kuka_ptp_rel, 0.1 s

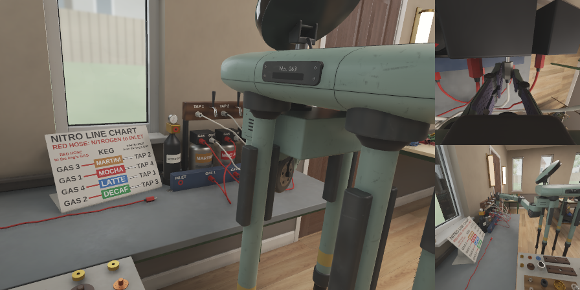R joints 70 103 -82 73 74 -94 0, 769 -422 960, 14 -43 -89, 0 -90 44, 19. Torso joints 600. Base. Camera -334 501 1271, 83 -50 -25, -50 -86 5

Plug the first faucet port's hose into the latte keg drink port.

PTP_REL {A1 -0.14, A2 0.01, A3 0.00, A4 -0.16, A5 -0.02, A6 -0.03, A7 -0.03}
GRIP(0.3)
